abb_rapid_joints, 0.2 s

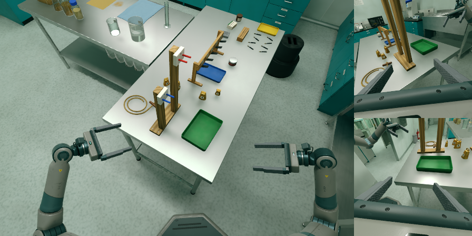R joints 10 48 20 124 -70 89 -18, 457 -296 140, 24 86 -46, 88 -39 -28, 128. L joints 20 59 2 108 -66 68 -45, 579 333 171, 41 -84 -36, -90 -43 -2, 128. Torso joints 607. Base. Camera 181 106 1007, 50 -4 -86, -6 -100 1
T_ROB_R: MoveAbsJ [9.8,47.7,20.3,123.6,-69.5,88.7,-18.0], vmax, fine, tool0;
T_ROB_R: g_MoveTo 128.0;
T_ROB_L: MoveAbsJ [20.4,59.1,1.5,107.8,-65.8,68.3,-44.7], vmax, fine, tool0;
T_ROB_L: g_MoveTo 128.0;
Set_torso [606.9];
Set_base [0.0,0.0,0.0];

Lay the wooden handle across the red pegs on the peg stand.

T_ROB_R: MoveAbsJ [9.9,47.7,20.1,123.6,-69.6,88.6,-17.9], vmax, fine, tool0;
T_ROB_L: MoveAbsJ [20.4,59.1,1.5,107.6,-65.8,68.3,-44.8], vmax, fine, tool0;
Set_base [-14.9,-45.1,-0.6];
